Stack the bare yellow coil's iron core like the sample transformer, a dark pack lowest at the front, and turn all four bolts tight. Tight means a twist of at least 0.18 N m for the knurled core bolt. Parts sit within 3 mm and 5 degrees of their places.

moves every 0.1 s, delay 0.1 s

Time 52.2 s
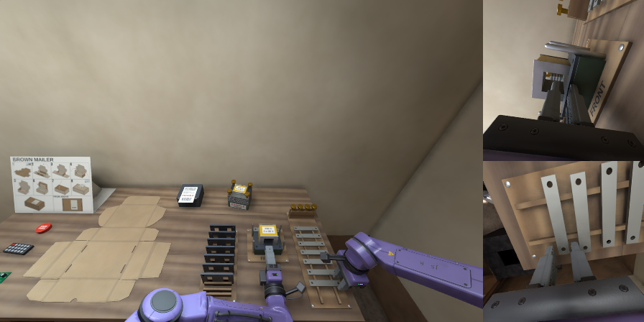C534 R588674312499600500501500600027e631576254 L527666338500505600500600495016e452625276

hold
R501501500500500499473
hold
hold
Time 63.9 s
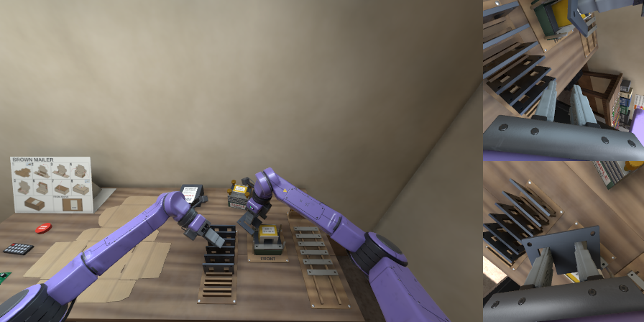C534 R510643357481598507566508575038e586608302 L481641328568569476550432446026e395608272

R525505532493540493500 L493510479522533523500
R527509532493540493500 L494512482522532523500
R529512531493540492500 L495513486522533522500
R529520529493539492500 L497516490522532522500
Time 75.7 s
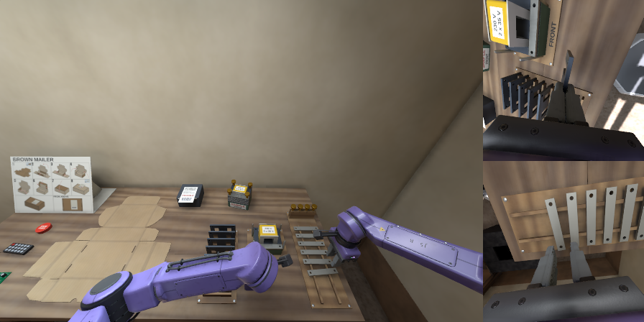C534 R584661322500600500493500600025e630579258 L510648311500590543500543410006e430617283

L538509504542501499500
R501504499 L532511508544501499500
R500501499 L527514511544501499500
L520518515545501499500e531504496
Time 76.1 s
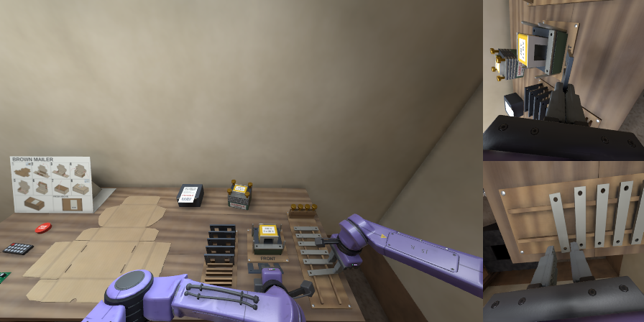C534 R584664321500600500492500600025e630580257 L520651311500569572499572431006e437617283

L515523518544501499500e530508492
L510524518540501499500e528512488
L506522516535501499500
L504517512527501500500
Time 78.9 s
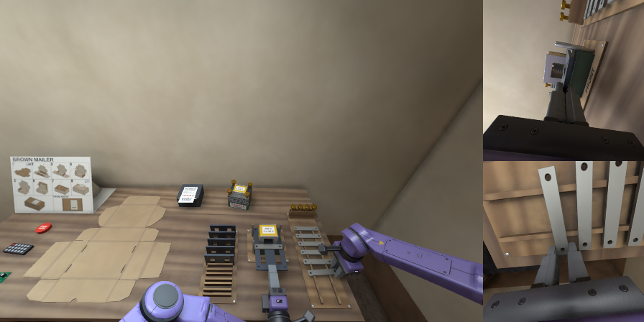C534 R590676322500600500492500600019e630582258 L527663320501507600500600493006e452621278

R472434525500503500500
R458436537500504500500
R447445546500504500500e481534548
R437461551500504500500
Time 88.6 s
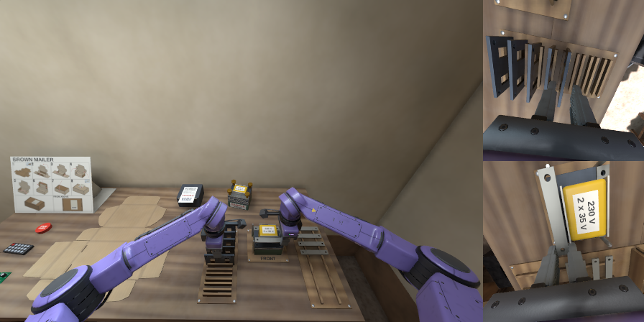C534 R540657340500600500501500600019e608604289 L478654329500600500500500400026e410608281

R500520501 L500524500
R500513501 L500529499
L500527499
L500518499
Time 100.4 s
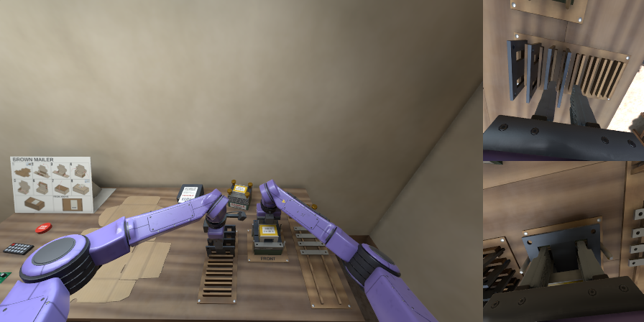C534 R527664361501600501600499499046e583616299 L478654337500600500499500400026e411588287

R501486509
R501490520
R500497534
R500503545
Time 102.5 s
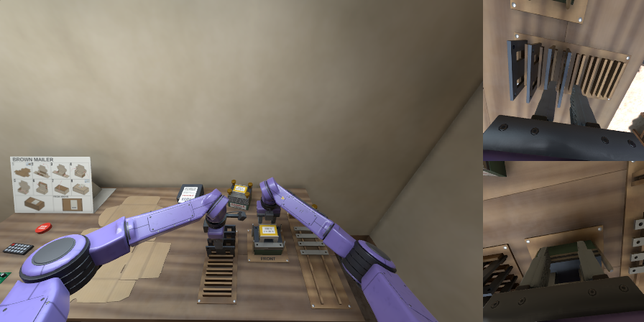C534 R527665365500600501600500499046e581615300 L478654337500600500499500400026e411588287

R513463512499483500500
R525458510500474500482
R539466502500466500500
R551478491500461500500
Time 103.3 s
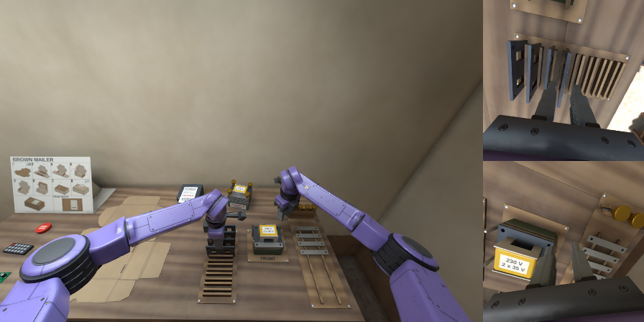C534 R550651363500600501580500560028e601602296 L478654337500600500499500400026e411588288

R557513466499456499500e548490459 L500500500
R555519462499456499500
R553523458499456500500
R551525458499457500500
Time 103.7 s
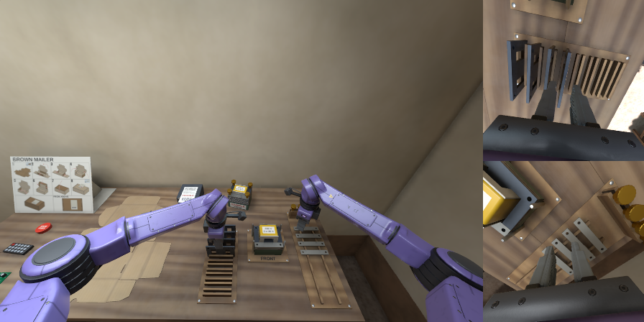C534 R567656353500600501545499589028e615599284 L478654337500600500499500400026e411588288

R545524460499461500500
R539521465499466500500
R529516474500475500500
R520511482500483500500
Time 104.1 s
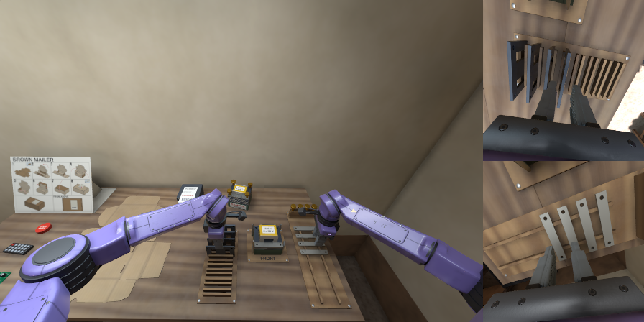C534 R578662343500600500512500599028e622594274 L478654337500600500499500400026e411588288

R511507489500490500500
hold
hold
hold
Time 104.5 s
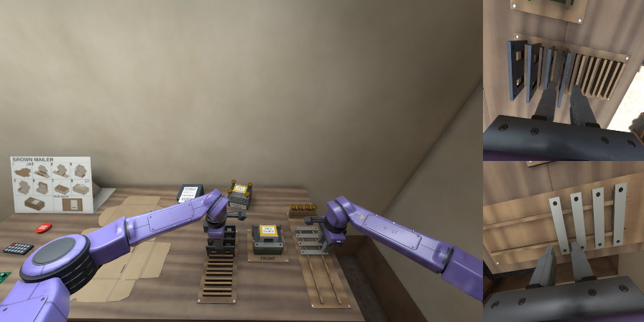C534 R582664339500600501500499600028e625591270 L478654337500600500499500400026e411588288

hold
R512517500 L500512500
R522532500 L500523500
R525539499 L499530500
R520533500 L500528500
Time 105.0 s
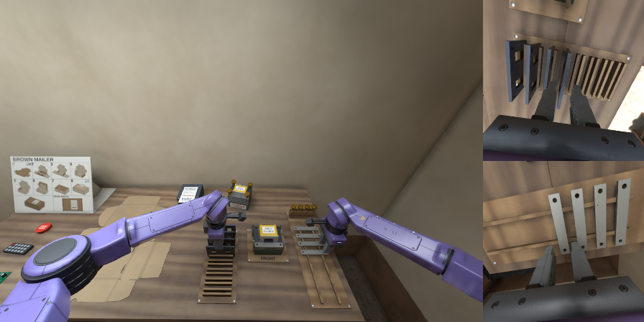C534 R585669340500600500500500600028e626592269 L478657337500600500499500400026e412591288

R512521499 L500519500
R505510500500500500500
hold
R500501500500500500472 L499501499501500500474
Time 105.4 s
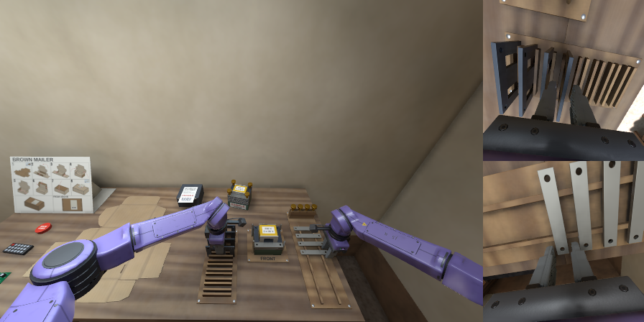C534 R589676339500600500500500600028e625593269 L478663337500600500499500400026e412593287

hold
L500500500
hold
hold
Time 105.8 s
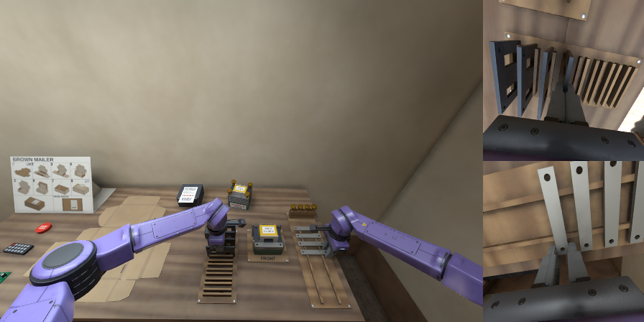C534 R589676339500600500500500600019e625593269 L478663337500600501499501400006e412593287

hold
Le501511498
Le501525494
Le503538490
Le506544488
Le509546486
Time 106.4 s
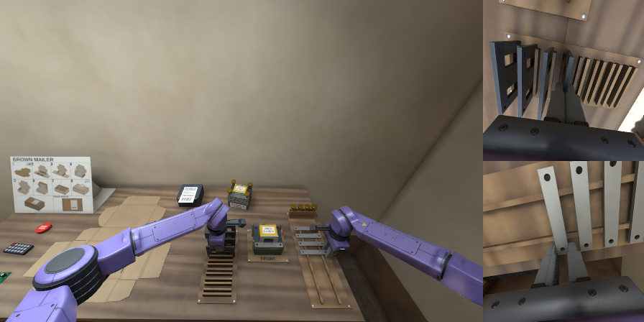C534 R589676339500600500500500600019e625593269 L478663337500600501499501400006e412601285

Le513545485
Le516544484
Le519542483
R499491500 L500492500
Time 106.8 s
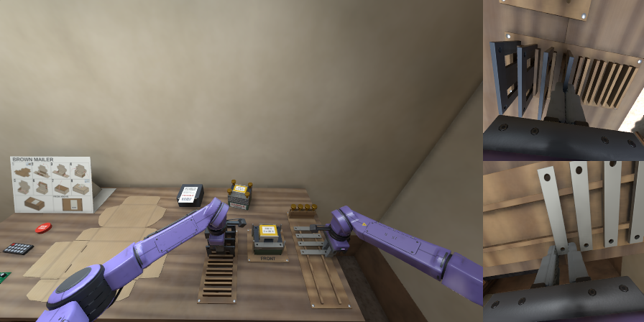C534 R589676339500600500500500600019e625593269 L478663337500600500499500400006e416614280

R499475500 L500478500e508508498
R493457504 L505465491e500494504
R483441509 L514458477502500500500
R470436515e493501515 L526461459504500500500
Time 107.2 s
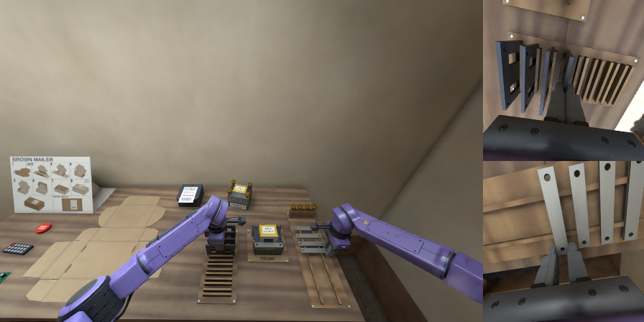C534 R589671339500600500500500600019e626591268 L478659336500600500499500400006e418617279

R457438521 L536472446506500500500
R445450525 L546482442511500500500
R435466529 L555490445517500500500e518512498
R428481530 L562495453525500500500
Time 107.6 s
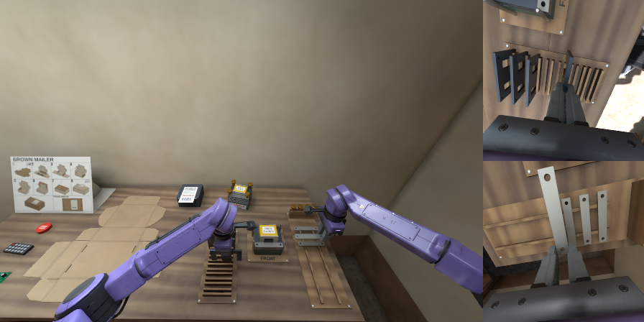C534 R579653345500600500500500600019e623592274 L487649324500600506499506400006e417616280

R424492531 L567497463531500499500
R426497529 L565499474536501499500
R432500526e451514543 L560500484539501498500e540504504
R443501521 L551502493541501498500e536502503
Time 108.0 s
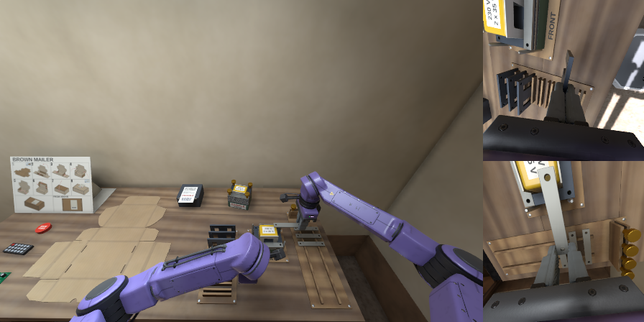C534 R555649355500600499500501600019e607598293 L508649311499592538499538408006e429619281

R457501516 L543504500542501498500e533502501
R471500510 L535506506543501499500e529500501
L528509510543501499500e528500500
L522512514544501499500e525504497
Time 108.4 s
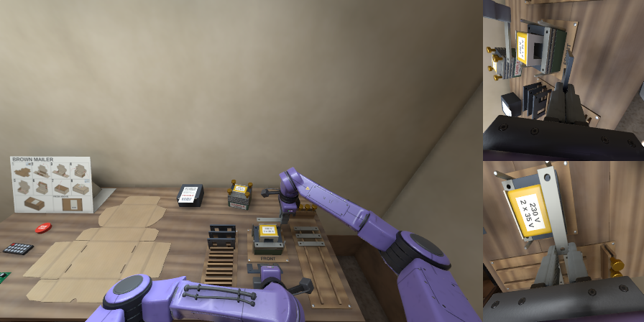C534 R543649359500600500500500600019e599600298 L520650311500572569500569428006e437619281

L517516517544501499500e523510491
L512519518542501500500e522513489
L507520516537501500500e521513488
L504517513530501500500
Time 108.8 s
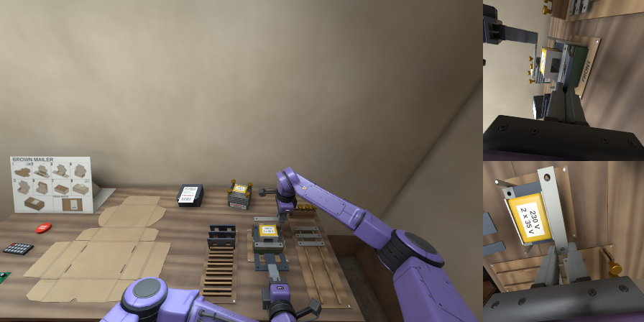C534 R541649360500600500500500600019e598600299 L526654316500535594500594465006e444621280

L502513510522501500500
L501508507514500500500
hold
hold
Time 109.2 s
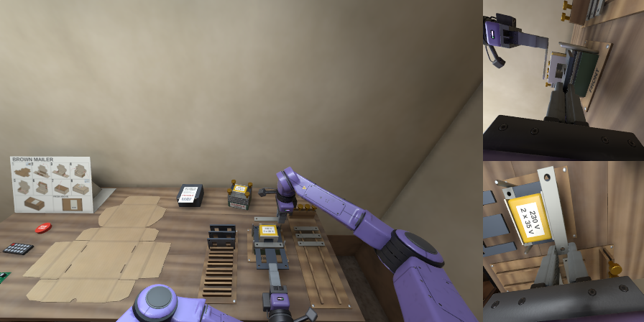C534 R541649360500600500500500600019e598600299 L527659319501508600500600492006e450624277

hold
hold
L499499499501500500500
hold
hold
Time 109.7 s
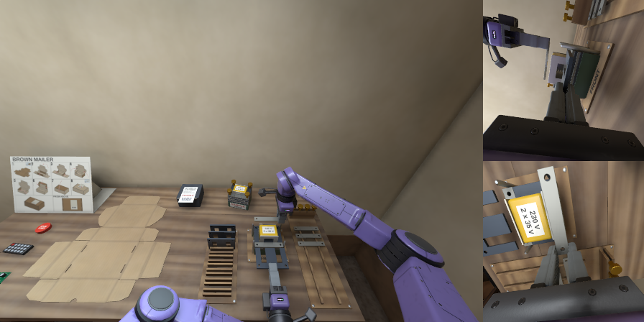C534 R541649360500600500500500600019e598600299 L527659320501506600500600494006e450624277

hold
R500504500 L500502505502500501500
R500510500500501500500 L499504510504501501500
R500518499 L500504517
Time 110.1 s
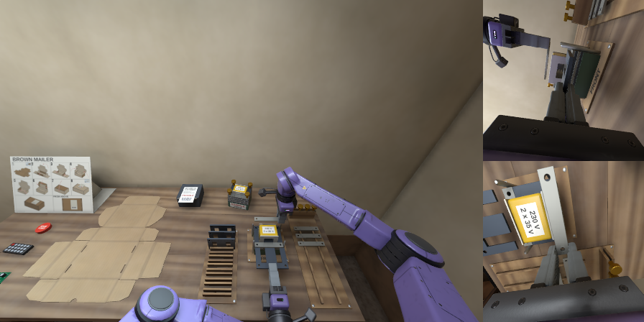C534 R541650360500600500500500600019e598601299 L527660321501505600500600495006e450624277

R500523499 L500503523
R499527498 L500501530503500500500
R499528498 L500501535
R499524498 L500501535
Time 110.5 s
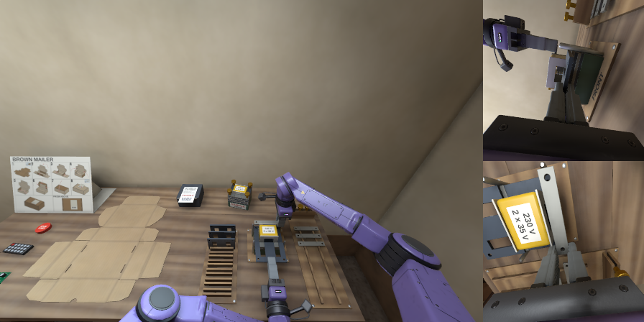C534 R541656360500600500501500600019e597603298 L527661327501503600499600497006e450623277

R500519498 L500501531
R500512499 L500500522
R500507499500500500510 L499500513500500500510
R500503499500500500508
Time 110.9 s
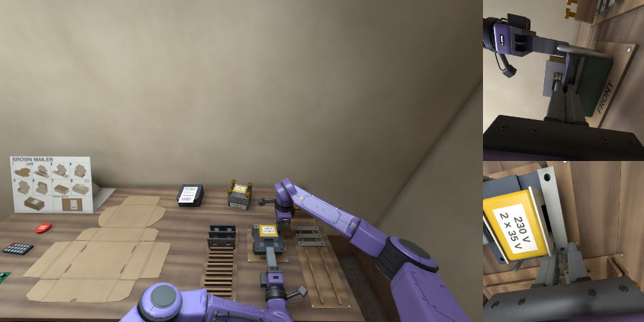C534 R541662360500600500501500600028e597605297 L527661337501502600499600498016e452622277

hold
hold
R500499500 L500501499
R503491500 L500501492
R510484500 L500501484e498505497
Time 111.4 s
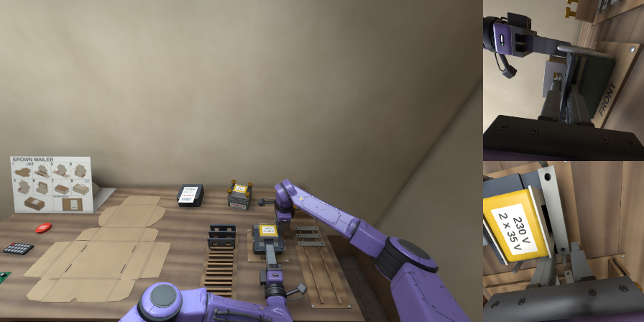C534 R541662360500600500501500600027e597605297 L527661337501502600499600498016e452622278

R528481499 L500499481499500499500
R547485497e529490482 L500497483
R561493492e537491473 L500493490
R568502486e540492466 L501492497
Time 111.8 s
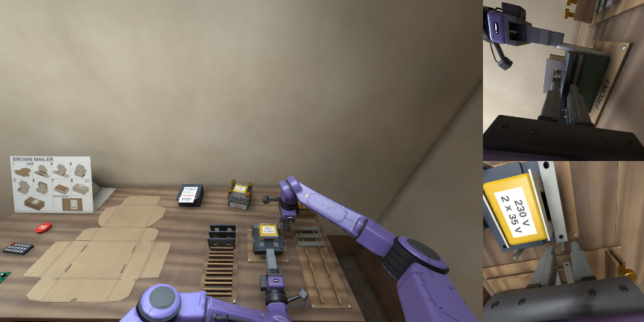C534 R547658359500600500501500600027e601603296 L527661333501502600500600498016e451623277

R568510480 L501493507
R567515476 L500496514
R560516476 L499498517
R552514478 L499499516
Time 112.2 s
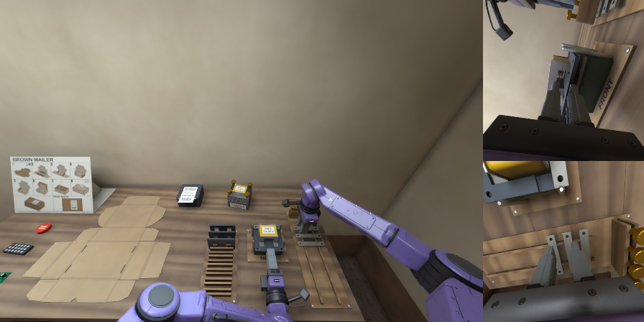C534 R566660355500600500501500600027e613601285 L527660333501503600500600497016e450622278

R539510484 L500500513
R527507489 L500500509
L500500506
R507502497 L500500504
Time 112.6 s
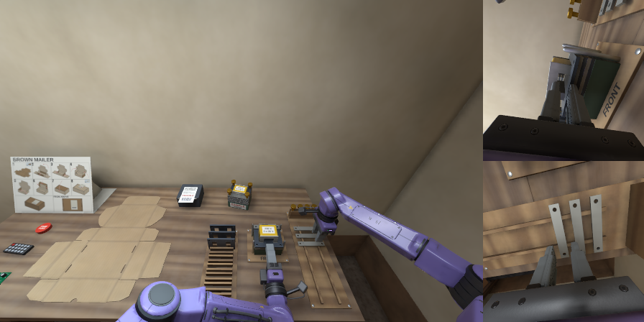C534 R580664349500600500501500600027e620597277 L527659338501502600500600498016e451622278

L499500503
hold
hold
hold
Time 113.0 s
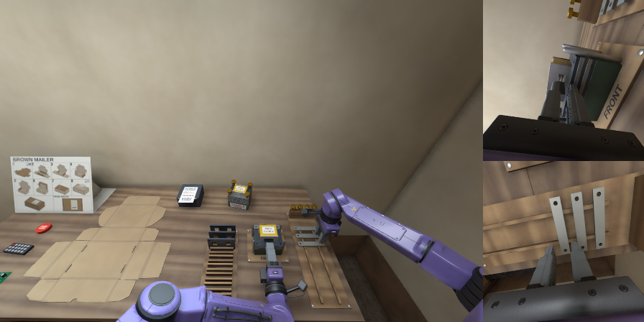C534 R582664349500600500501500600027e621596276 L527659338501503600500600497016e451622278

hold
R511517500500499500500
R521532500
R524539499
R520534500e499511496
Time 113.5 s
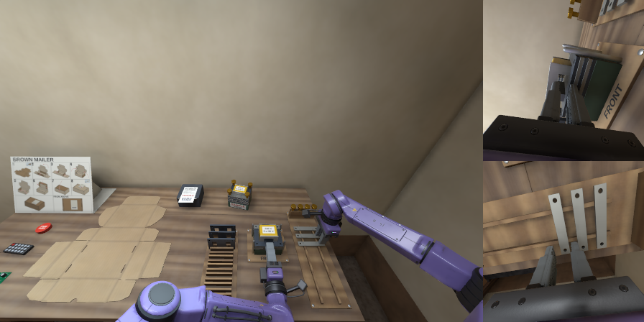C534 R584667349500600500501500600027e621597275 L527659338501503600500600497016e451622278

R511522500e499508497 L500500501
hold
hold
R500501501500500500473
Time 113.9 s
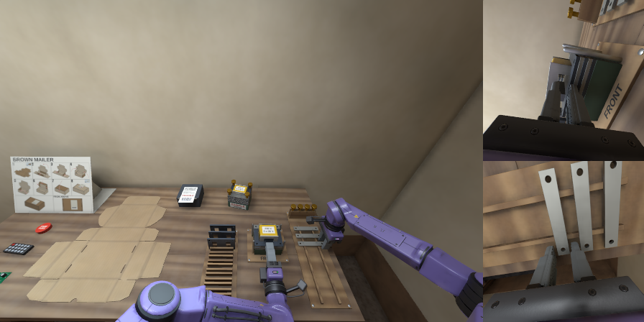C534 R589676349500600500500500600027e621599274 L527659338501503600500600497016e451622278

hold
hold
hold
hold
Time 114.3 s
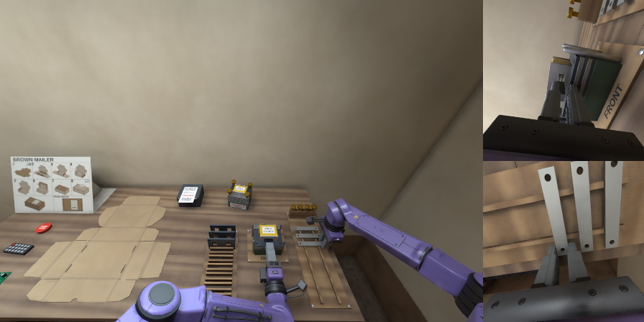C534 R589676349500600500500500600019e621599274 L527659338501503600500600497016e451622278

hold
R499484500 L499497487494500500500
R497467499 L497493473487500501500
R489448497 L490489461476500501500e472496508
R478437494 L482487456466500501500
R463436491 L474486460459499500500
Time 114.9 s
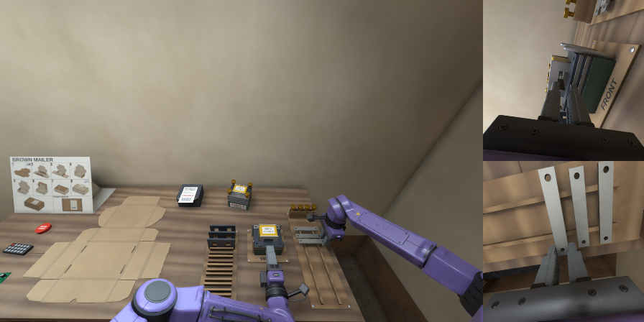C534 R588670348500600500500500600019e622597273 L526658333501513599500599487016e447621279

R452442490 L468486467455500500510
R439457488e490503517 L462488477454500500500e453493503
R431472488e483511523 L456489484453500501500e452494499
R425486487e477517529 L451490491454500501500e453495496
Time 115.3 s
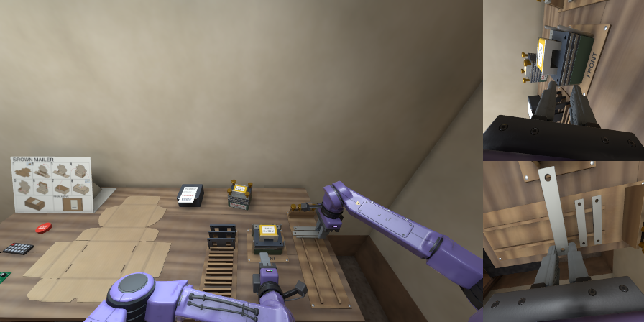C534 R574651346500600500500500600019e621594277 L516654322500558582500582442026e431618282

R423494487e472519532 L447491497454500500500e456494495
R427499488e471519531 L444494509455500500500e461493495
R435500490 L443496524457500500500e469490497
R450501492 L443500541461500500500
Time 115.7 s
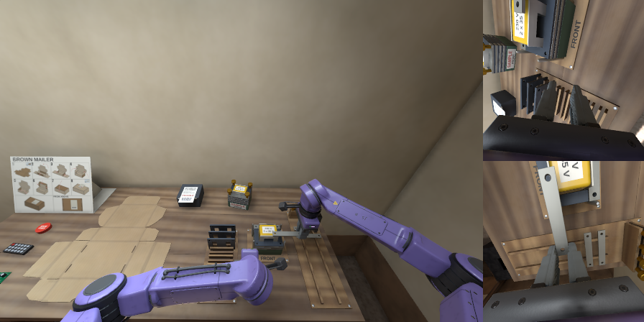C534 R552648342500600500500500600019e613599287 L501652322499588548499548412026e419616280

R464501494 L446502553466500499500
R479501496 L452503555471500499500
R489500498 L459502550477500499500
L470501538483500499500
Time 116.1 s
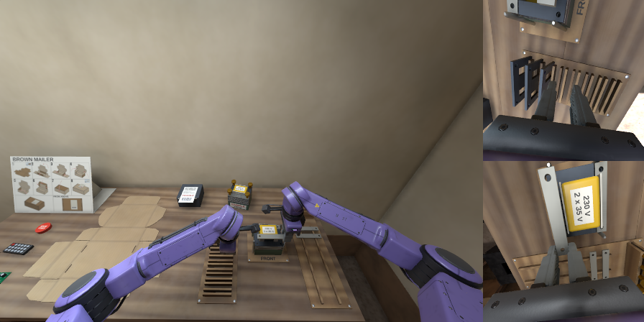C534 R541649340500600500500500600019e608601290 L485653336499599514499514401026e417610283

L479500526489500499500
L488500515
L494499507497500500500
L497500503
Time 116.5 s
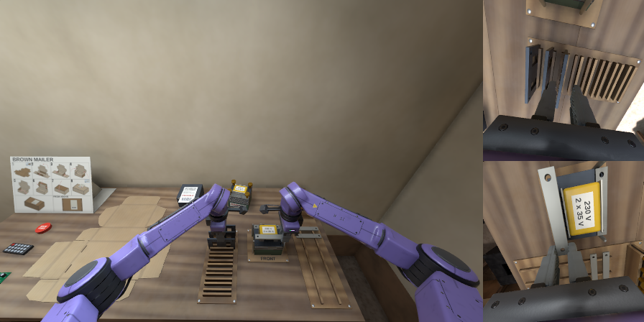C534 R540649340500600500500500600019e608602290 L479653344500600501499501400026e419607285

hold
hold
hold
R500504500
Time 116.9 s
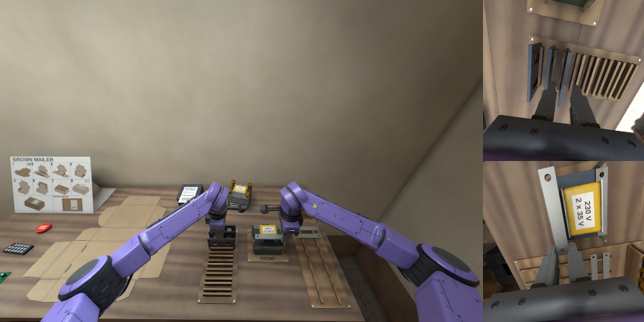C534 R540649340500600500500500600019e608602290 L478653345500600500499500400026e419606285

R500510500
R500516500501499500500
R500521500
R500523501
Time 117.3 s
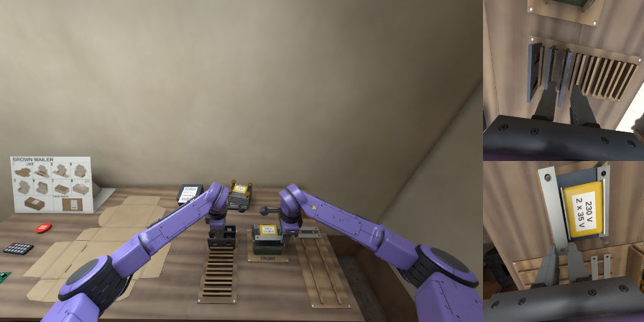C534 R540653340500600500500500600019e608603290 L478653345500600500499500400026e419606285

R500524502 L500502500
R500521502 L500513500e503509497
R500517501 L500524500e504515494
R500511500 L500530499
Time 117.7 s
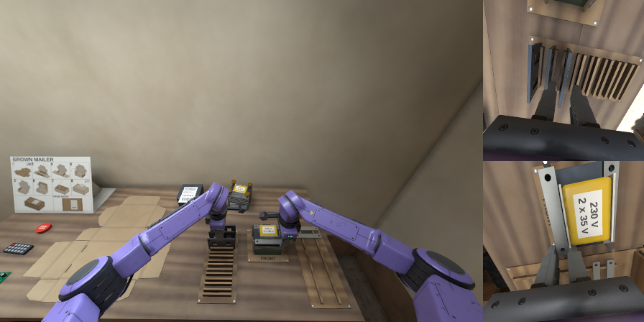C534 R540659340500600500499500600019e607605289 L478656345500600500499500400026e420608285

R500506500 L500527500
R500503500 L500519500
hold
hold
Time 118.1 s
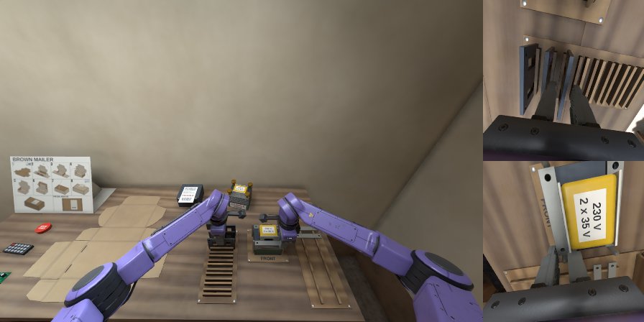C534 R540661340500600501499499600019e607606289 L478662345500600500499500400026e421611284

R500500500500500500510 L500502499500499500474
R500500500500500500508
hold
L499500500
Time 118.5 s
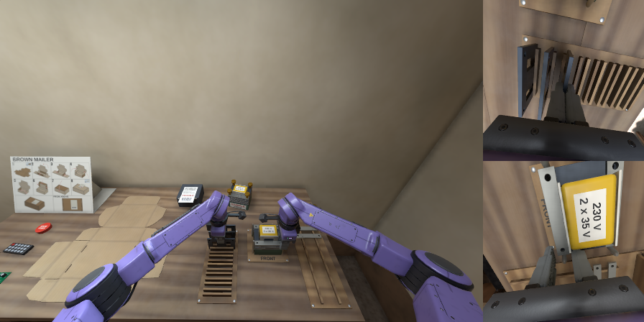C534 R540661341500600501499499600027e607606289 L478663345500600500500500400006e421612284

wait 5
L499500500
hold
hold
R500494500 L500480500
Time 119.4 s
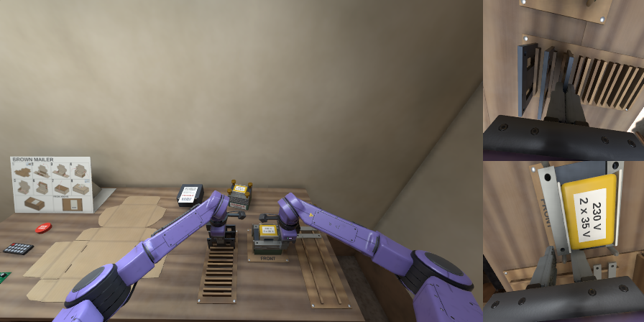C534 R540661341500600501499499600027e607606289 L478663345500600500500500400006e421612283

R501487500 L500460500
R502475499e502494501 L502440498497496497500
R503467499e503490502 L504434494493490493500
R503460499 L508442490488482487500
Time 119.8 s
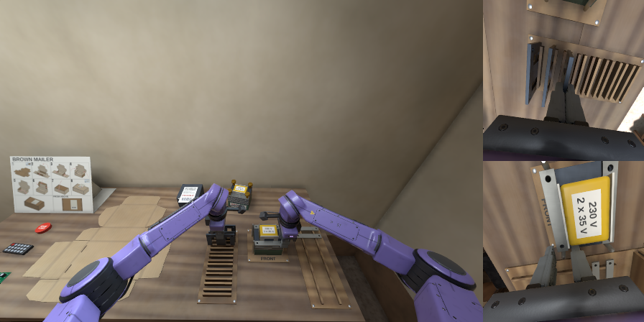C534 R541657340500600501499499600027e607605289 L478653345501600499501499400006e420608285

R503458499500501500520 L510456487483476483500
R501457500 L512471486480472480500e501511496
R496458499499500501500 L513480486478470479500
R487463500500500504500 L513487487478469478500
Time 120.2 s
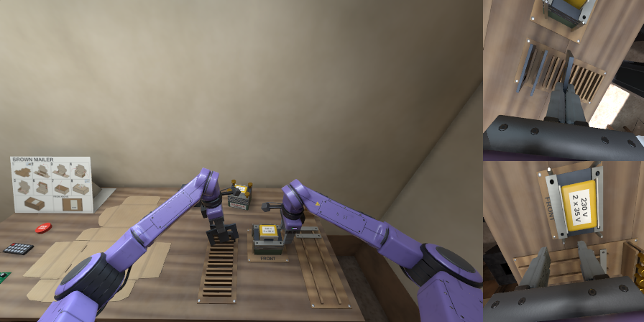C534 R541645340500600501500499600047e609601290 L481640341519597485523481405006e419604286

R477469499500500506500 L513490489478469478500e496524488
R467479499500500509500 L514493491478469478500e492522486
R460488499499500510500 L514496494478469478500e488520485
R456495500499500511500 L514498497478469478500e487521483
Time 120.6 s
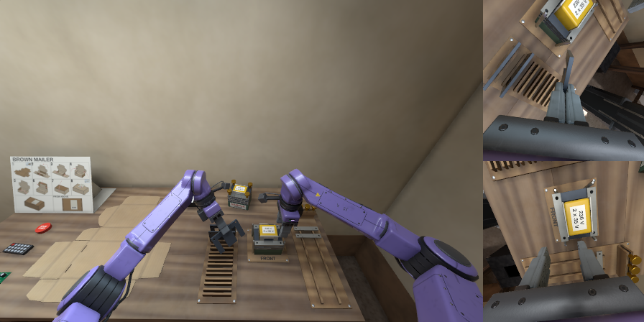C534 R533636340492600501500499600047e605599294 L486637338550583475545450426006e418613282

R454498499500500512500 L514501499478469478500e486523481
R454500499500501512500 L514503501478469478500e486524478
R454499499500501512500 L514504503478469478500e486525476
R454499499500501512500 L514505504478468478500e486525473
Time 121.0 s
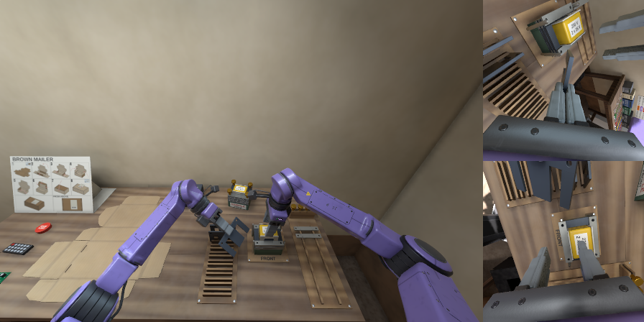C534 R520635340481598500500500600047e599603297 L490638338574564478550426456006e414620276

R454499499500500512500 L513506505478469478500e485524472
R458499499500500511500 L511506505480471479500e485521473
R464500499500500509500 L509505504482475482500e486517476
R473499499501500507500 L507504503487481486500e489512481
